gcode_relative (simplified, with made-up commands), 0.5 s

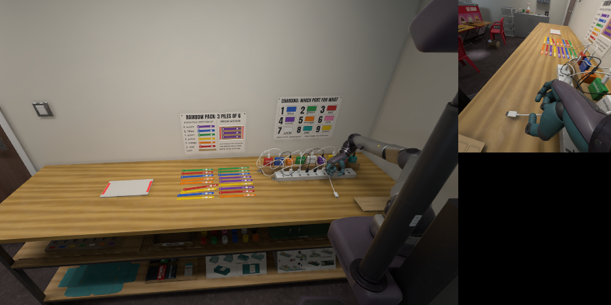R 566 -60 88, -50 2 -86, 5 100 0, 15, tips 17 26 107, 17 68 108, 6 43 74, -10 40 66, -22 39 60. Base. Camera -380 531 823, 85 0 -52, 0 -100 0

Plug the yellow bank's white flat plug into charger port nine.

G91 G1 X-22.8 Y1.0 Z-17.3 A5.6 B-12.7 C2.7 S15.0
